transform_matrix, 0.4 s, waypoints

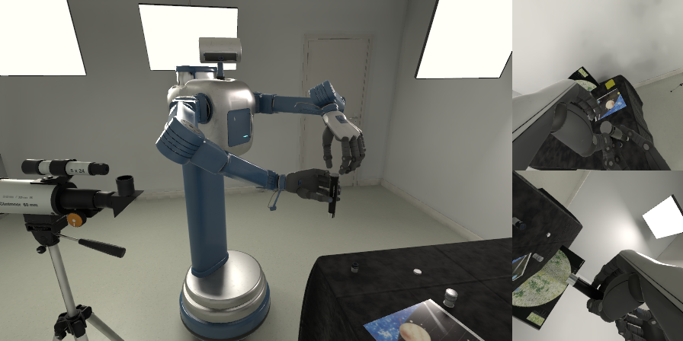R 753 -145 340, 97 -26 -1, 26 97 -1, 24, tips 22 41 176, 30 86 178, 5 87 178, -18 87 173, -39 84 155. L 761 -150 466, 0 0 -100, -90 43 0, 50, tips 21 -31 176, 30 -102 178, 6 -102 178, -17 -102 173, -39 -106 155. Camera 1096 -1064 765, -58 75 -32, 80 60 -1
right matrix: -0.011 0.260 0.966 0.753 -0.008 0.966 -0.260 -0.145 -1.000 -0.011 -0.008 0.340; gripper: 0.024; thumb: 0.022 0.041 0.176; index: 0.030 0.086 0.178; middle: 0.005 0.087 0.178; ring: -0.018 0.087 0.173; little: -0.039 0.084 0.155
left matrix: -0.427 -0.904 -0.004 0.761 -0.904 0.427 0.004 -0.150 -0.002 0.005 -1.000 0.466; gripper: 0.050; thumb: 0.021 -0.031 0.176; index: 0.030 -0.102 0.178; middle: 0.006 -0.102 0.178; ring: -0.017 -0.102 0.173; little: -0.039 -0.106 0.155

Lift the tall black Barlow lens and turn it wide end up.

right matrix: -0.015 0.260 0.965 0.753 -0.007 0.966 -0.260 -0.146 -1.000 -0.011 -0.013 0.341; gripper: 0.009; thumb: 0.021 0.055 0.172; index: 0.030 0.078 0.176; middle: 0.006 0.082 0.176; ring: -0.018 0.085 0.172
left matrix: -0.426 -0.905 -0.002 0.762 -0.905 0.426 0.004 -0.151 -0.002 0.003 -1.000 0.465; thumb: 0.022 -0.032 0.176; middle: 0.005 -0.102 0.177; ring: -0.018 -0.103 0.173; little: -0.039 -0.105 0.155
